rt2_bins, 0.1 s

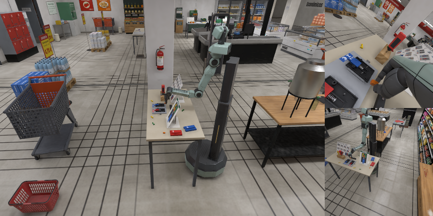R 589 115 947, 1 2 -100, 59 -81 -1, 0, tips 20 44 148, 22 70 150, 8 54 76, -13 52 67. Base. Camera -374 1963 2133, 41 -75 -52, -88 -48 0

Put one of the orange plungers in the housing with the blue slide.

0 139 125 124 127 129 123 255 128 128 128 128 128 128 128 128 128 128 128 128 128 128 128
